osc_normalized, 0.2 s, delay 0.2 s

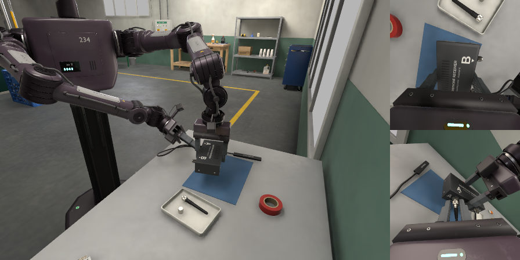R 523 307 83, 84 44 -33, 52 -46 72, 21. L 601 319 83, 0 0 -100, -67 -74 0, 75. Camera 1069 -7 457, -78 44 -44, 49 87 1

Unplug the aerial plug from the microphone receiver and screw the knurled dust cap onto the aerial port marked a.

[0.004, -0.005, 0.001, 0.383, 0.428, -0.002, 0.62, 0.000, 0.000, 0.000, 0.000, 0.000, 0.000, -0.18]
